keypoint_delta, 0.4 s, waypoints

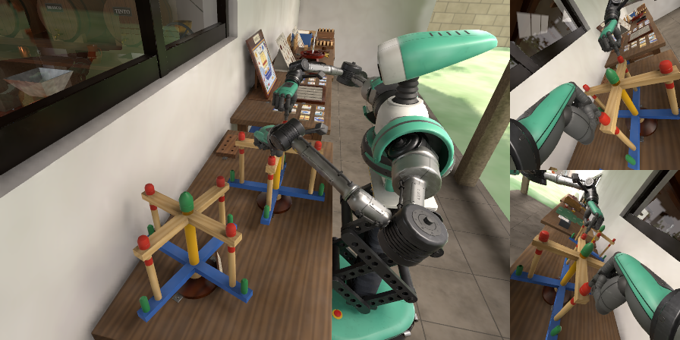R 129 464 1056, -9 94 -32, -47 -33 -82, 0, tips 21 44 80, 17 47 124, 6 43 74, -10 40 66, -22 38 60. L 64 465 784, -2 94 34, 30 33 -90, 0, tips 21 -44 80, 17 -48 125, 6 -44 74, -10 -40 66, -22 -39 60. Base. Camera 774, 1 56 83, 100 -2 0

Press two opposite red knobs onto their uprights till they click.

R500513501500501500500501500t500500501i500500500m500500500r500500500l499500501 L501513499t500499500i500500500m500500500r500500501l500500500
